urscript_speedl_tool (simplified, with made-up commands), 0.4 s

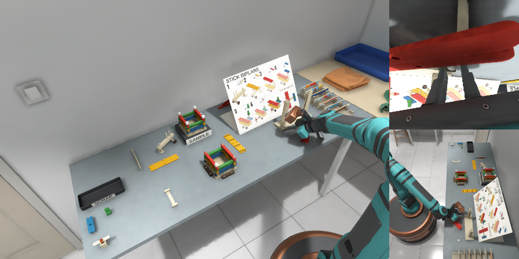R 398 876 906, -51 67 54, -57 21 -80, 24. Base. Camera 902, -6 67 74, 100 9 0

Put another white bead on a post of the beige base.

speedl(in_tool([0.002, 0.000, 0.000, 0.00, 0.00, 0.00]), a=5)
rq_move(255)
set_base([0.000, 0.000, 0.000])
